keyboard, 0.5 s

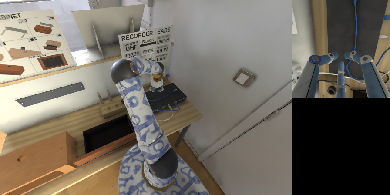R 79 632 647, 4 96 28, -3 28 -96, 19, tips 0 -18 146, 15 8 146, -15 8 146. Base. Camera 1568, 0 75 66, 100 0 0

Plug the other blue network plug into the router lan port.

> d53 r2 w19 i10 e16 l2 z3
